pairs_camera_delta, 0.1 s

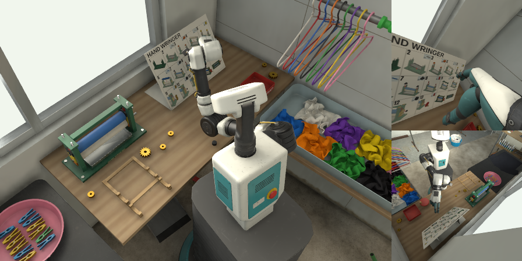R 32 -341 1554, -4 32 95, -9 -94 32, 96, tips 15 -12 123, 24 106 124, 7 106 125, -10 40 67, -21 39 60. Base. Camera 1255, 0 -62 -78

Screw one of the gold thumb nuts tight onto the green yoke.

position x=+0 y=+0 z=+0 rotation rx=+0.1 ry=+0.1 rz=+0.0 thumb thumb_x=+0 thumb_y=+0 thumb_z=+0 index index_x=+0 index_y=+0 index_z=+0 middle middle_x=+0 middle_y=+0 middle_z=+0 ring ring_x=-1 ring_y=+0 ring_z=+0 little little_x=+0 little_y=-1 little_z=+1 | base forward=+2 left=-1 turn_left=-2.4
